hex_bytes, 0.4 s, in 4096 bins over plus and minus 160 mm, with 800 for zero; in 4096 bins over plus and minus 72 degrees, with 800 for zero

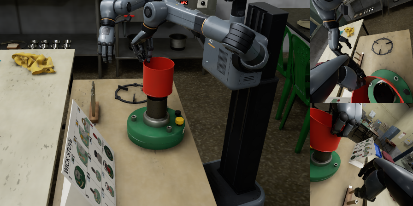R -179 670 1534, 1 100 1, -13 1 -99, 33, tips 17 22 123, 26 72 125, 6 72 125, -13 40 67. L -12 628 1435, 22 96 -19, 77 -29 -57, 0, tips 16 -40 123, 24 -54 125, 6 -54 124, -13 -42 57. Camera 976, 2 51 86, 100 -4 0

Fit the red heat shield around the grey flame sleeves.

800800800800800800A858008008008008008008008008008008008008077AC8F77EF7ED7F9FFF800800800800800800800800800800800800
